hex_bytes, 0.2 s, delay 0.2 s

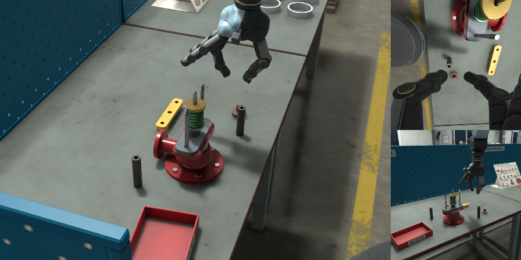R 109 669 1109, -7 100 3, -94 -7 33, 32, tips 0 -29 176, 30 123 158, 0 26 178, -30 122 160. Camera 881, 1 61 79, 100 -1 0

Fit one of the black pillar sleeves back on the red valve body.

7BA7CA939800800800CA3800800800800800800800800800800800800
